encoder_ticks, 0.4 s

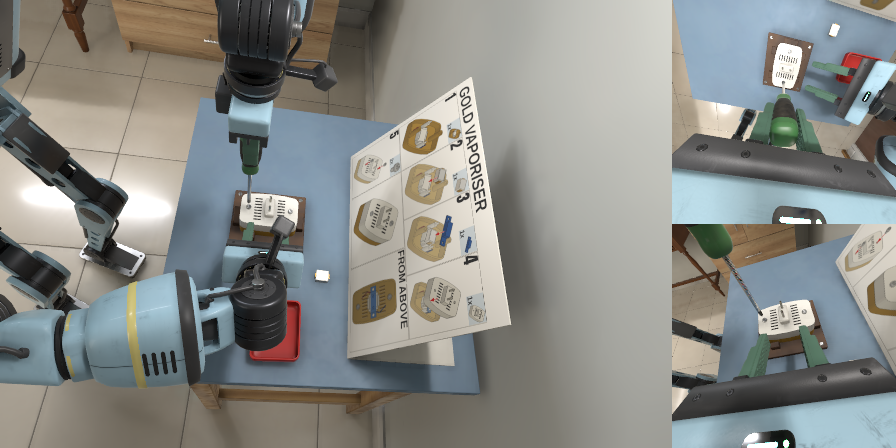R joints 93 10 -70 50 -64 75 -84, 568 42 94, -30 76 -57, 93 37 -1, 42. L joints 116 24 -78 94 90 -102 -90, 514 91 234, 0 0 -100, 35 -94 0, 29. Torso joints 398. Camera 689 -266 758, -3 49 -87, 91 38 18
3103,2158,1255,2622,1323,2900,1095,42,3372,2324,1163,3115,3072,890,1020,29,398

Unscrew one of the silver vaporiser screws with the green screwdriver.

3103,2158,1255,2622,1323,2900,1095,42,3369,2323,1164,3119,3067,892,484,0,398
